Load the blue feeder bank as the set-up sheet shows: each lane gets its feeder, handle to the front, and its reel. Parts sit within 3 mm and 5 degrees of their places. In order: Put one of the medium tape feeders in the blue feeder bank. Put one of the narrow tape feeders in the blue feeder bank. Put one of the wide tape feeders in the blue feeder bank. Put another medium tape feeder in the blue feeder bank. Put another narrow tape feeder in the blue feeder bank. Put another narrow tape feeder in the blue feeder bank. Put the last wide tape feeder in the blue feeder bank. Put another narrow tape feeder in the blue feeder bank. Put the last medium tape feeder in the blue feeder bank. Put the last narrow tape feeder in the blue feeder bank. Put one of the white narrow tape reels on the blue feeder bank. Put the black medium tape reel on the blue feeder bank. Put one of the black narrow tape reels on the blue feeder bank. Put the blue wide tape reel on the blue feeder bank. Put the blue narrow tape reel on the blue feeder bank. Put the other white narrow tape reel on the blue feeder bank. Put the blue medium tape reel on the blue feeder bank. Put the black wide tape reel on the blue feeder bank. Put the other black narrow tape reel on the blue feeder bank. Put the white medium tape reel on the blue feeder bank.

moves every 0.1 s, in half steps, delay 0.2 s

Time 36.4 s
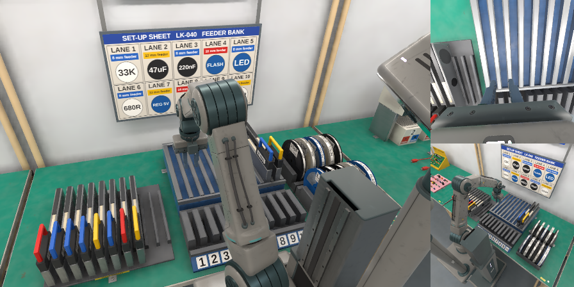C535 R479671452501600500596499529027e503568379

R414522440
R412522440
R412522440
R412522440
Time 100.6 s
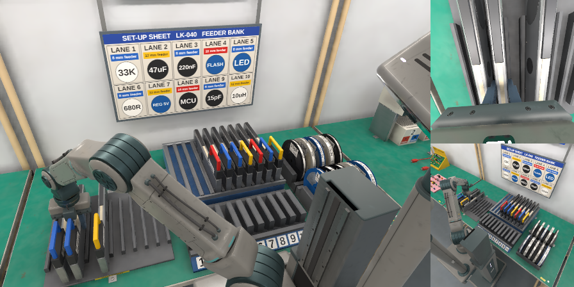C535 R395697408501600500596499529022e456593365

R501376502
R501376504
R509382507
R526394518
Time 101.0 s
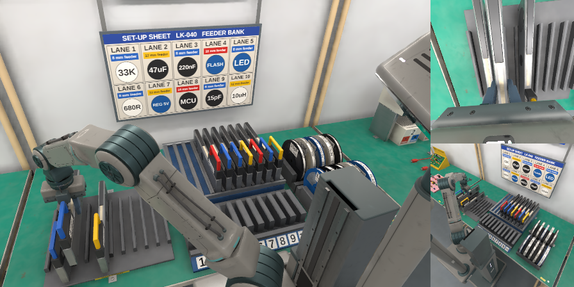C535 R395674409501600500596499529022e463585362

R545406535
R563428549
R577452559
R585474563500502500500
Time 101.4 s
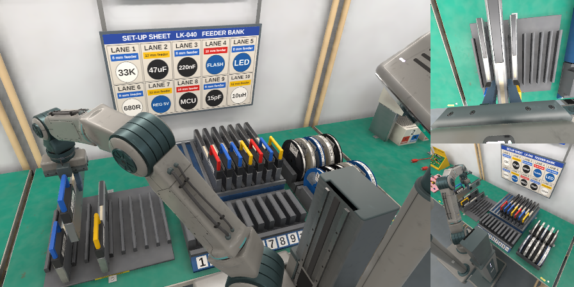C535 R403656415500600500596500529022e472578363

R588488566
R588496566
R587500564
R587502564
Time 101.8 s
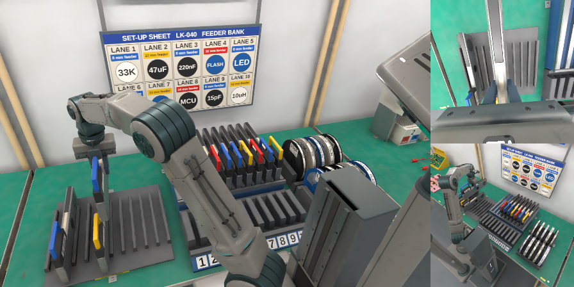C535 R422654429500600500596500529022e480573366

R587502564
R588502566
R588502566
R587500564
